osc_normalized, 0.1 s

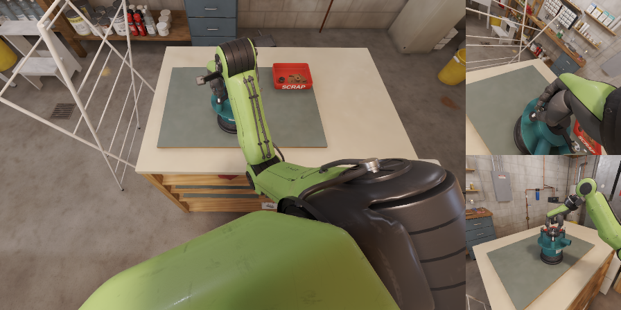R 552 -169 228, 3 0 -100, 100 -5 3, 8, tips 15 35 124, 24 57 125, 6 59 125, -10 43 55. Base. Head -24 63. Camera 108 -26 694, 41 -18 -89, -40 -92 0

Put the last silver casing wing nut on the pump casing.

[-0.002, 0.000, -0.026, 0.000, 0.000, 0.000, 1.00, 0.000, 0.000, 0.000, 0.000, 0.000, 0.000, 0.000, 0.000, 0.000, 0.000, 0.000, 0.000, 0.000, 0.000, 0.000, 0.000, 0.000]
